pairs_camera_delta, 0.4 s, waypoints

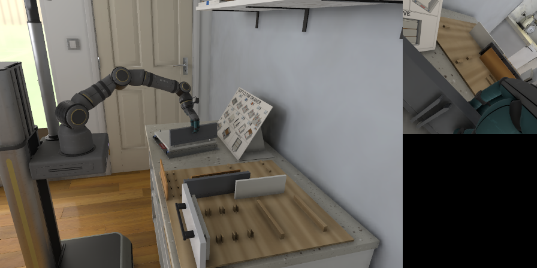R -35 -17 1419, -1 93 37, 45 33 -83, 11, tips 12 27 104, 18 50 105, 4 50 105. Base. Camera 627, 2 -93 -37

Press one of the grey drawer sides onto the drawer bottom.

position x=+0 y=-4 z=-1 grip=-11 thumb thumb_x=+2 thumb_y=+16 thumb_z=-5 index index_x=-1 index_y=-10 index_z=-4 middle middle_x=+0 middle_y=-6 middle_z=-3 | base forward=+0 left=+0 turn_left=+0.0
